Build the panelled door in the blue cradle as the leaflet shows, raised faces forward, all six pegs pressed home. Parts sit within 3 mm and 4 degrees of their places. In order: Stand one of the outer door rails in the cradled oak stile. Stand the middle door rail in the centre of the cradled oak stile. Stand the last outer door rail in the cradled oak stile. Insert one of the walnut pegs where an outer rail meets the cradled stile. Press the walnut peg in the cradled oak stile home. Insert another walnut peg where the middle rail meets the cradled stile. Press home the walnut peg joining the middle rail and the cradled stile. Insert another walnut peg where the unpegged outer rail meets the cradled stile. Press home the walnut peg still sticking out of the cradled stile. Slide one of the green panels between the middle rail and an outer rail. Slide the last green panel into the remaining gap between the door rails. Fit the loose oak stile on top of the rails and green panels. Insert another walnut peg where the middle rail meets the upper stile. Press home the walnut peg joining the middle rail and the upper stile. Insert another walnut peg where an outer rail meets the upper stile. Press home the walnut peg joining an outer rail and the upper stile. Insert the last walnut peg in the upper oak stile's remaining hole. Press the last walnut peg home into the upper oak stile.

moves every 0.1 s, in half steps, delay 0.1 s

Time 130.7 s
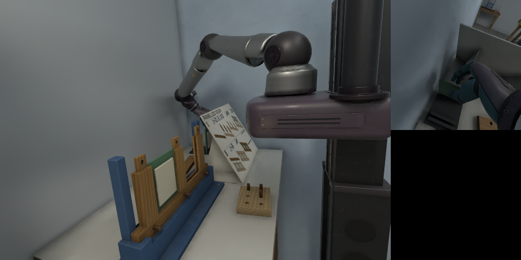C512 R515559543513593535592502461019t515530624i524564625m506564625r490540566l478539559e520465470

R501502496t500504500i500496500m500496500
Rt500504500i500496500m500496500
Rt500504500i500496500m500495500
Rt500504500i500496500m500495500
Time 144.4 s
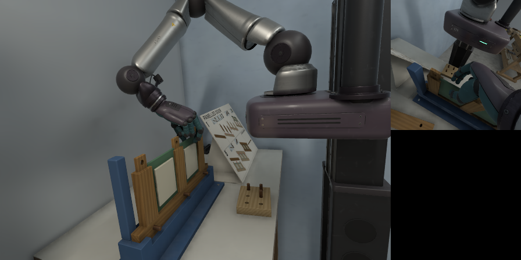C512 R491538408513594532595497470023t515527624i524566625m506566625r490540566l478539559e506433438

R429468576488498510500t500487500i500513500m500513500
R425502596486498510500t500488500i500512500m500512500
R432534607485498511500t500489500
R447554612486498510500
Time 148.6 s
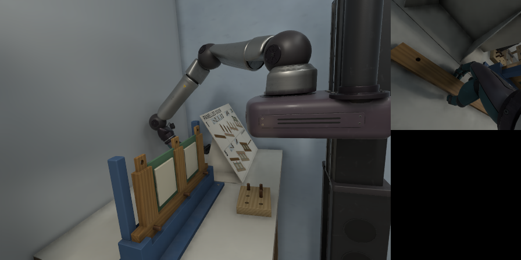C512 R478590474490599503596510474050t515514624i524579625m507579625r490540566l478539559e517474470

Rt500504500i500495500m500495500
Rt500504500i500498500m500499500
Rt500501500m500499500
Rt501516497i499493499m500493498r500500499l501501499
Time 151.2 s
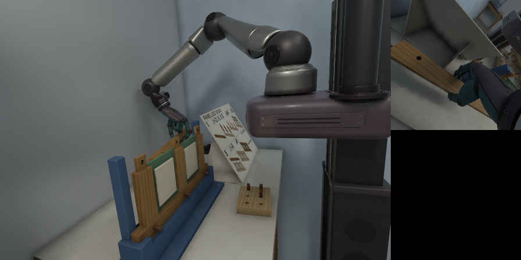C512 R476548469490599503596510474037t515521624i524573625m506573625r490542556l478542551e527443463

R492358476
R492356476
R492356476
R492364476
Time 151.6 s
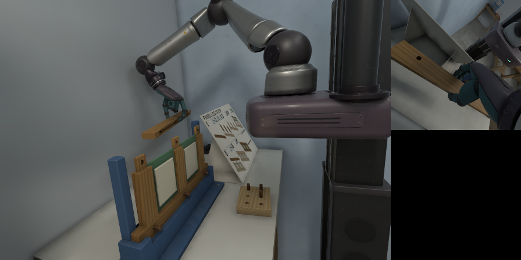C512 R475528466490599503596510474037t515521624i524573625m506573625r490542556l478542551e530435459

R496400483
R498442489
hold
hold
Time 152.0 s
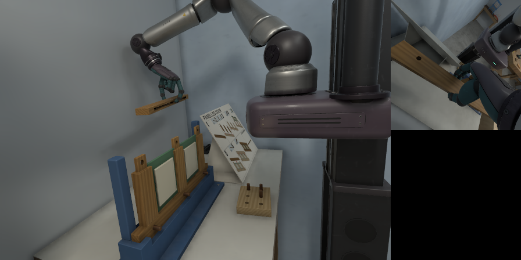C512 R474511463490599503596510474037t515521624i524573625m506573625r490542556l478542551e533427453

hold
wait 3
R504498501
R504500501
hold
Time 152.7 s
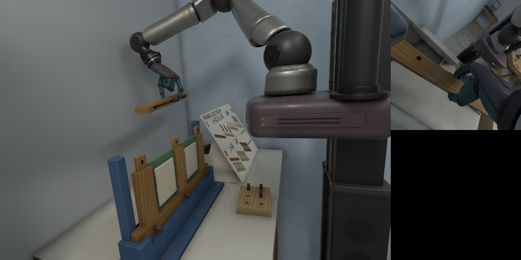C512 R473510463490599503596510474037t515521624i524573625m506573625r490542556l478542551e533427453

hold
hold
Rt503541484r500501499
hold
hold
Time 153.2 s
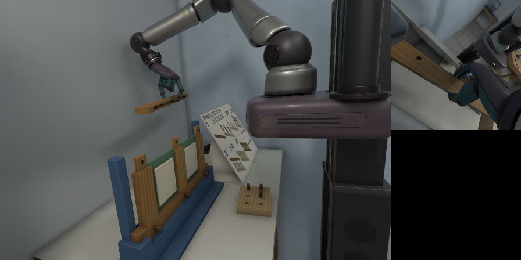C512 R474511463490599503596510474037t514521624i524573625m506573625r490543556l478542551e533427453

B498499500
B492495500
B483488500
B473481500
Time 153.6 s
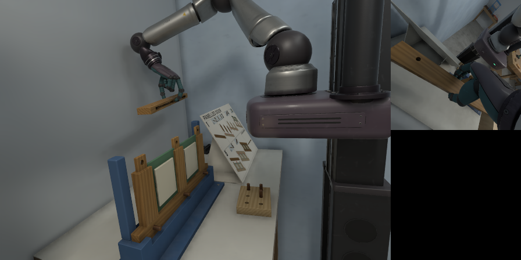C512 R475511463491600503596510474037t514521624i524573625m506573625r490543556l478542551e536427454

B464475500
R506496502497500501500 B457471500
B451467501
B447464501
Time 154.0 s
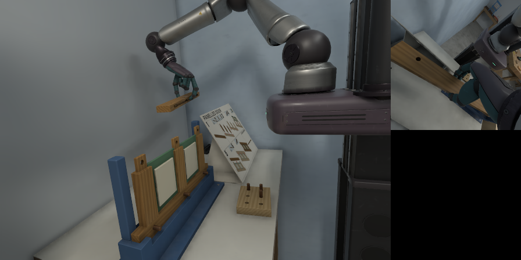C512 R491510466490599503596510474037t514521624i524573625m506573625r490543556l478542551e550427457

B444461500
B442460500
B441459500
R503498499 B442460501
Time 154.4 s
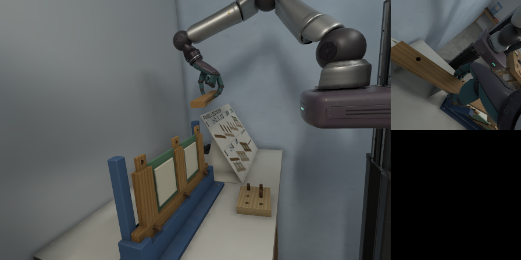C512 R517510472490599502596510474037t514521624i524573625m506573625r490543556l478542551e577427462

B445462500
B449465500
B455469500
Rt506541484 B461474501
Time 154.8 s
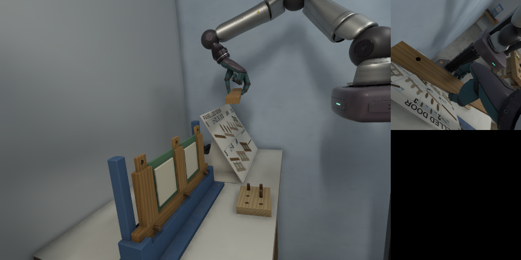C512 R545510478490599502596510474037t514521624i524573625m506574625r490543556l478542551e604427468

B469479501
B478485500
B487491500
hold
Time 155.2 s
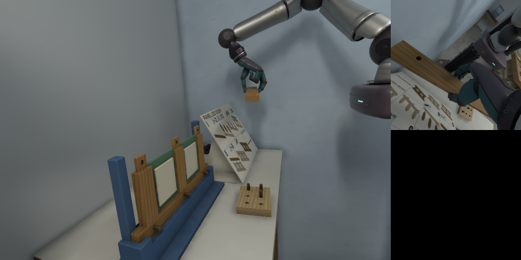C512 R561510481490599502596510474037t515521624i524573625m506573625r490543556l478542551e619427471

hold
hold
hold
hold
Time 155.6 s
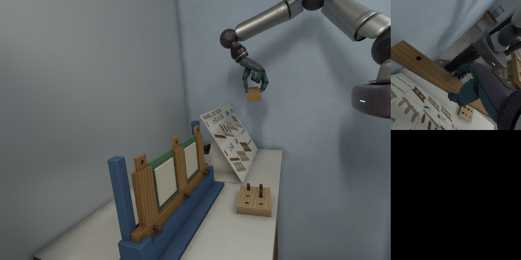C512 R561511481490600502596510474037t515521624i524573625m506573625r490543556l478542551e621427471

R477500464505502515500
R448504429510504530500
R423508398516504542500
R417508385519506546500
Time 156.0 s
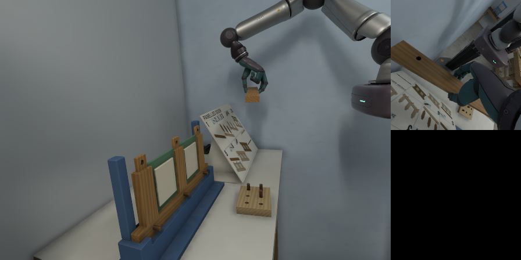C512 R559511477485599504595516474037t515521624i524573625m506573625r490543556l478542551e621426470

R416510383518506548500
R416510383518506549500
R415510384518504549500
R417510385518504549500
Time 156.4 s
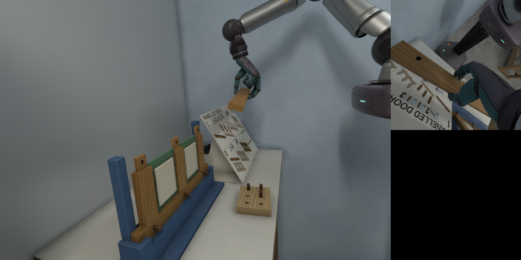C512 R542513458459589517586544474037t515521624i524573625m506573625r490543556l478542551e619420461

R419510386518504549500
R421510387516504549500
R422510389516504549500
R422508389515502551500
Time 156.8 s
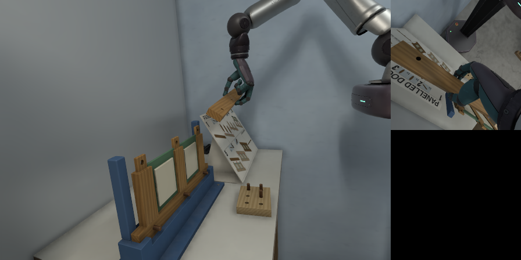C512 R530514443440576526573565478037t515521624i524573625m506573625r490543556l478542551e614418455

R423508392515502551500
R425506392515502551500
R426504395515502551500
R428504398515500551500
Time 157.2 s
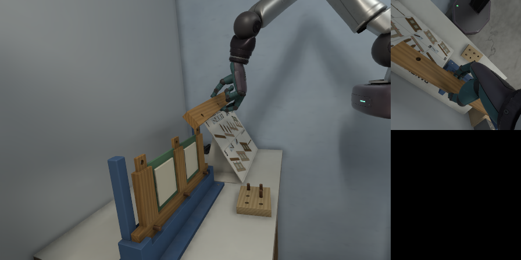C512 R515515424422552534550585484037t514521624i524573625m506573625r490543556l478542551e604416440

R431504401515500551500
R433504406516498549500
R435504411517498551500
R438506416517498551500e438542416
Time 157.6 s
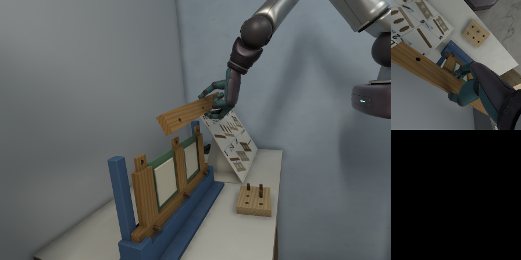C512 R505516411412530537529595491037t514521624i524573625m506574625r490543556l478542551e597417428

R441508424517496551500
R443512436516496549500
R445522458511496538500
R450530481506498528500
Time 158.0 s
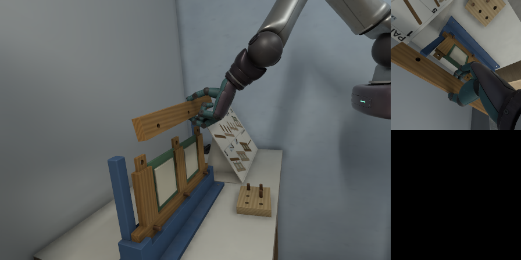C512 R493516397407500537501600501037t514521624i524573625m506574625r490543556l478542551e586427414

R465524497
R481514504
hold
hold
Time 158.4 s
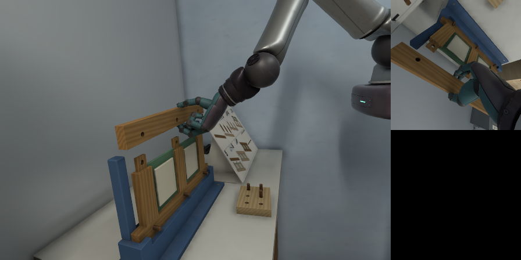C512 R488520396407491536492600503037t514521624i524573625m506574625r490543556l478542551e581432412

R502498501502500501500
hold
hold
hold
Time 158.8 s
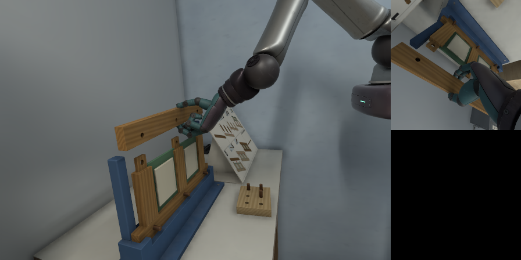C512 R487520396407491536492600504037t514521624i524573625m506574625r490543556l478542551e581432412

hold
hold
R503496503
R502494505
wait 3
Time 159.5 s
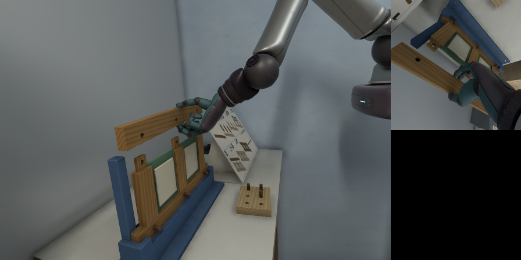C512 R487520396407491536492600504037t514521624i524573625m506574625r490543556l478542551e581432412

hold
R503508499497500501500
R503518499497502501500
R503526499495504502500
R503526499
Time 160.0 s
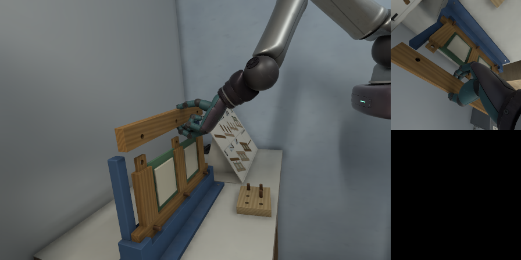C512 R487522396407491537492600503037t514521624i524573625m506574625r490543556l478542551e581432412

R503518499
Rt507541484i497477494m500479493
hold
hold
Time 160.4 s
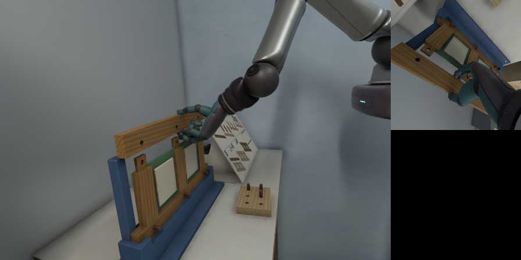C512 R487525396408491538491600502037t515521624i523573625m507574625r490543556l478542551e579435411

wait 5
R503502499497502501500
R503508499
R503512499496502500500
R504514500
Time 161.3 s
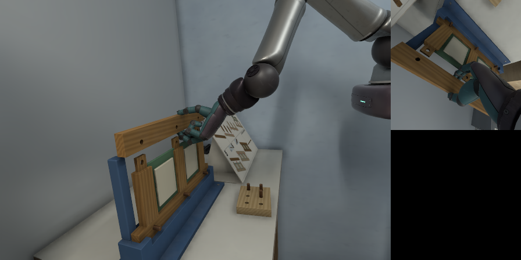C512 R487526395408491539491600501037t515521624i523573626m507573625r490543556l478542551e578436411

R504514501498500499500
R504514501
R502514501
R502514501
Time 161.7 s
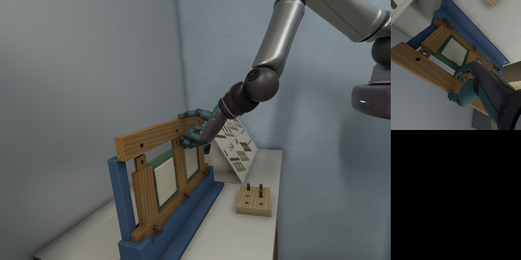C512 R487528395408492539491600501037t516521624i523573626m507573625r490543556l478542551e577437411

hold
hold
hold
hold
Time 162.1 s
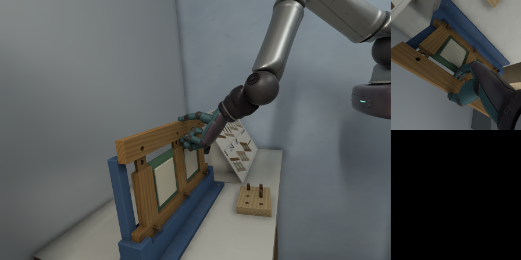C512 R487530395408492539491600501037t516520624i523572626m507573625r490543556l478542551e576438411

hold
R504502501502500501500
R502502501503502499500t504542483i499478493
hold
R502502501503502497500
R504502501505502498500
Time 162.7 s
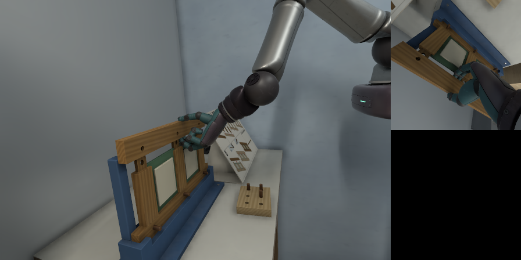C512 R487530395408492539492600502037t516520624i524572625m507572625r490543556l478542551e576439411

R504504501
R504504501504500500500
R503502503
R503502503502496501500
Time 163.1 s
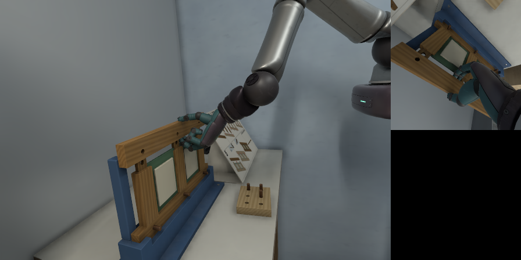C512 R487530395409492540493600504037t516520624i524572625m507572625r490543556l478542551e576439410

hold
R503502503500498500500
R503502503500502500500
hold
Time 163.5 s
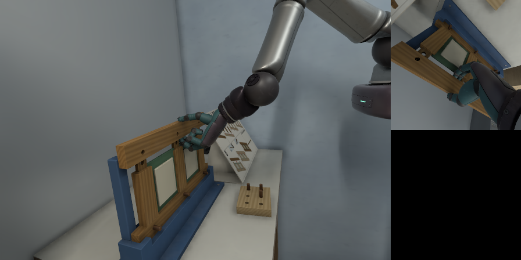C512 R487530395408492538493600504037t516519624i524572625m508572625r490543556l478542551e576439410

Rt503542483i497480494m498481493
hold
hold
R502502501
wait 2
Rt502523495i499490498m499490497
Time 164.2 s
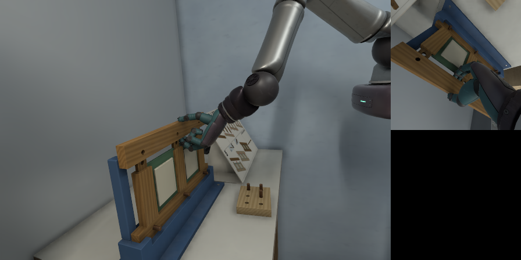C512 R487530395408492539493600504037t515519624i524572625m507572625r490543556l478542551e576439410

Rt500501500i500499500m500499500
Rt500498500i500502500m500502500
Rt500497499i500505500m500505500
Rt500496499i500507500m500508500r500499502l500499501
Rt500498500i500504500m500510500r500498506l501497503
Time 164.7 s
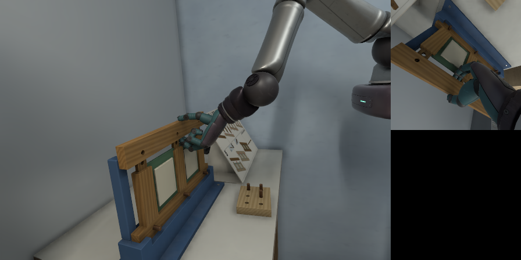C512 R487530395408492539493600504042t515515624i524574625m507571625r490543556l478542551e576439410

Rt500501500i500501500m499510500r500498506l501498505
Ri500499500m499511500r500497504
R504502500500500496500t500503500m499511501r500500504l500500502
R506500500494500487500m499511501r500501503l500500502
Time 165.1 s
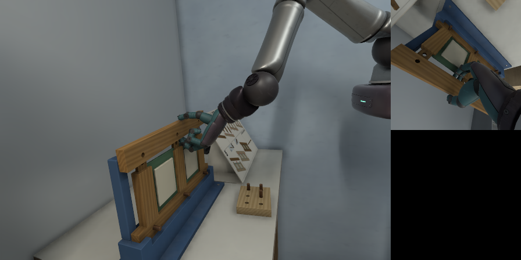C512 R487530396408492539493600504046t515514624i524578625m507574624r490540562l479539555e576439410

R508498501491500479500m499512501r500501503
R507496503488500474500r500500502l501500502
R507494505487500472500m499508501
R509494504487500472500l500500502
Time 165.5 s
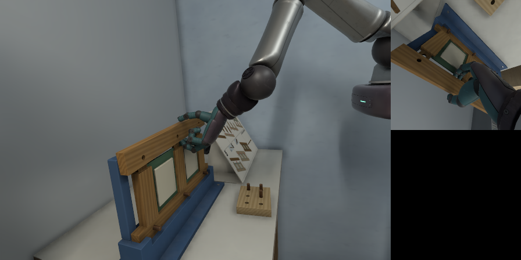C512 R488530396408501539502600501047t515516624i524578626m506579624r490540565l478539558e577437413

R509496504487500472500m500508502
R510502502490500477500i500498500l500500501
R508508501491500479500
R508514501493500480500i500498500m501508502
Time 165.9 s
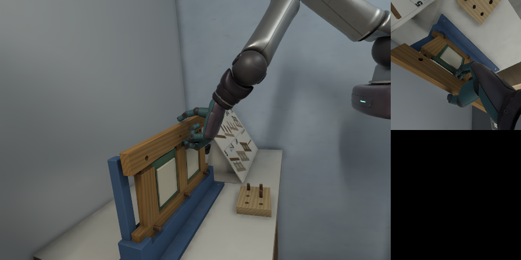C512 R489530396410519538517598493047t515516624i524578626m505578625r490540566l478539559e579435418

R508518501494500483500m502507501
R504516500494498487500m501496500
R504520500495498490500i500498499m500492499
R504522500495500490500m500493499
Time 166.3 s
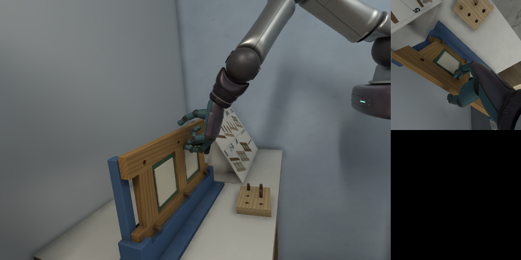C512 R490533396411527538525596490049t515516624i524577626m506585626r490540566l478539559e578436420

R504520501i500501500m500496499
hold
R509502499
R519488494t500504500
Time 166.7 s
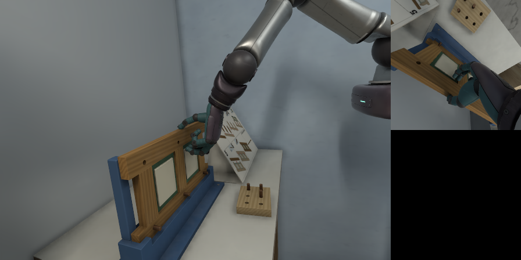C512 R490536395413532537529595488049t515513624i524577625m506578625r490540566l478539559e577438421

R524482492t500505500
Rt500506500
hold
Rt500501500
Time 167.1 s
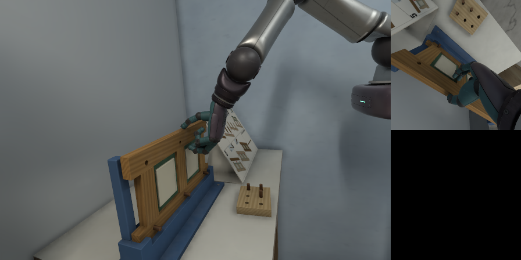C512 R493534394413532537530595488045t515517624i524577625m506578625r490540566l478539559e579436421

Rt500499500
Rt500498500
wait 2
R517496496
R527496491
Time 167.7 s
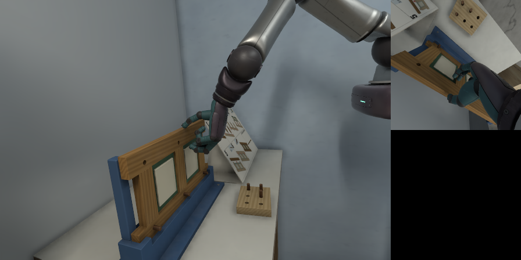C512 R493534394413532537530595488046t515516624i524577625m506578625r490540566l478539559e579435421

R528496489
hold
hold
R504500501
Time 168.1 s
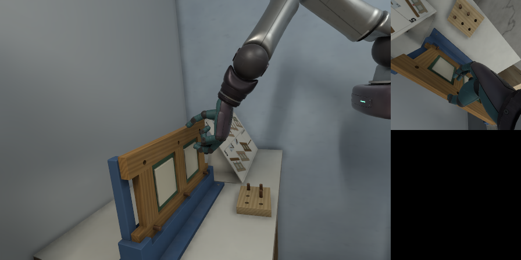C512 R496534393413532537530595488046t515516624i524577625m506578625r490540566l478539559e580434420

hold
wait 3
Rt500497501i499504501m500495498
Rt500488502i497513502m499480487
Rt500479500i494522500m499472472
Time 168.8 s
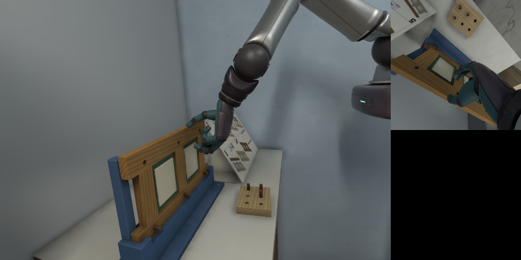C512 R496534393413532537530595488049t515512625i523583627m506569621r490540566l478539559e580434420

Rt501477498i494522497m500474459
Rt501483497i495514496m501487465
Ri497506498m501496480
Rm500499492
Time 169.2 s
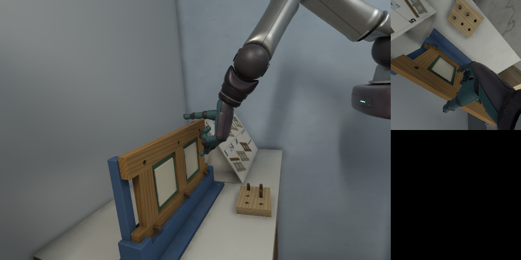C512 R496534393413532537530595488070t515489623i516605624m506544579r490540566l478539559e580434420

hold
R504498501500498500500t500504501i500495501
R507498503509488499500
R513498505520476497500t500508501i500492501
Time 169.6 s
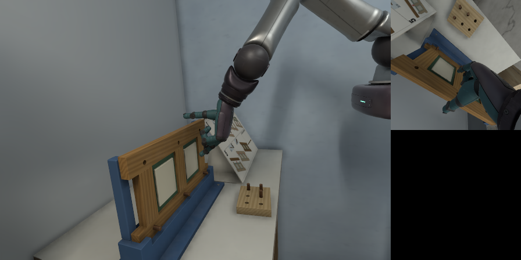C512 R496534393413532537530595489068t516490624i515602625m506543574r490540566l478539559e580434420

R517500506529468496500t500507501i500492501
R519500505534462496500t499511500i499493500
R519500505534462496500t499504500i499494500
R521498506536462496500t500508500i500490500
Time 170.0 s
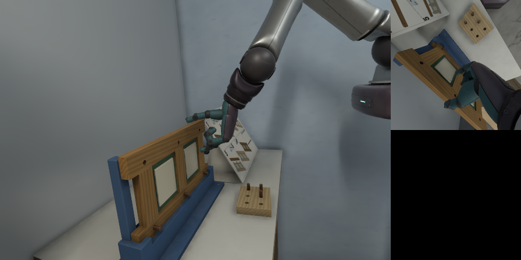C512 R498534393408529526532594508052t515501625i515593625m506543574r490540566l478539559e581433419

R521498508536462496500t500504500i500494500
R519498507536462496500t500510500i500490500
R519500507534462496500t500510500i500495500
R519500507534462496500t500510500i500490500
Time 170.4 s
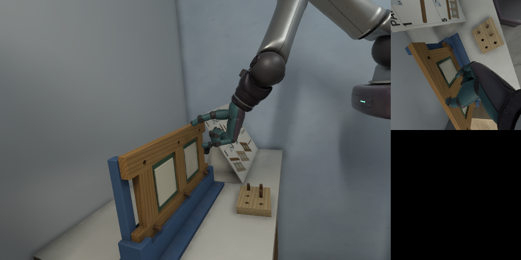C512 R500534393405528512530590532039t515509625i515582625m506543574r490540566l478539559e582431418

R519500507536462496500t500510500i500495500
R519500507536462496500t500509500i500490500
R517500506536462496500t500509500i500495500
R517500506536462496500t500507500i500495500
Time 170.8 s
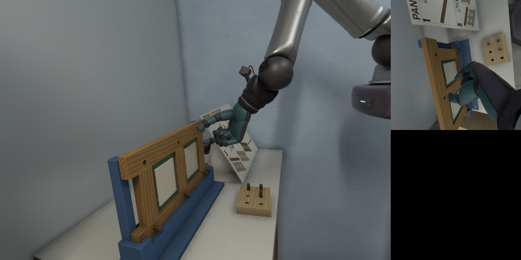C512 R503535394405530495522579557021t515522625i515572625m506543574r490540566l478539559e584429416

R519500507536462496500t500504500i500495500
R519500505536462496500t500504500i500495500
R519502505536462496500t500501500i500497500
R518502505534462496500t501510498i501491498m500500499r500500499l500500499
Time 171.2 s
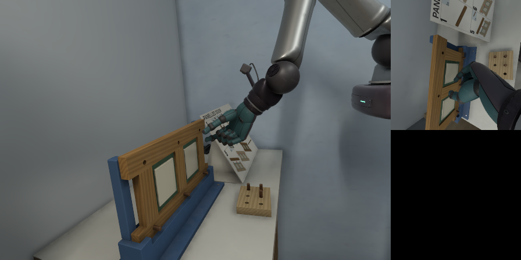C512 R506535394408534482510566574013t515527625i515568626m506543574r490540566l478539559e585427415

R517502506533462498500t500502499i500498499m500501500r500500501l501500500
R517502506533462498500t500511497i501490497m500500499r500500499l501500499
R518502505535462498500t499496501i499502501m500500501r500500501l500500501
R518502505535460498500
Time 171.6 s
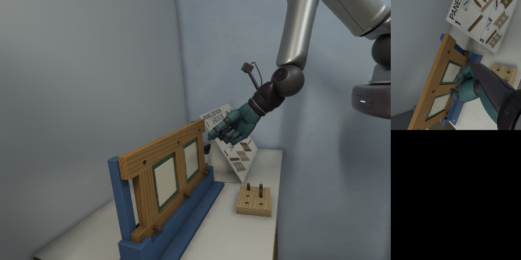C512 R508536394413540470494551586002t515534623i516561624m506543573r490540566l479539559e586426414

R518502505535462498500
R519504505535462498500t500498500
R518504505535462498500
R518506505535462498500
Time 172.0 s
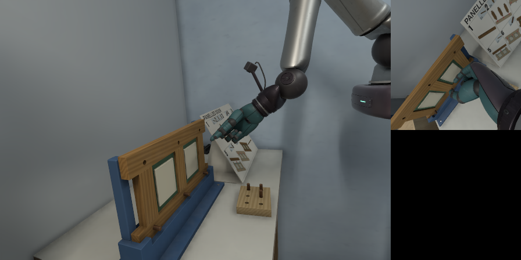C512 R511537394420547462478537590010t515528624i515565625m506543574r490540567l478539560e586426414

R518506505534462500500
R520506503534462500500
R520506503536462501500
R520506503536462501500
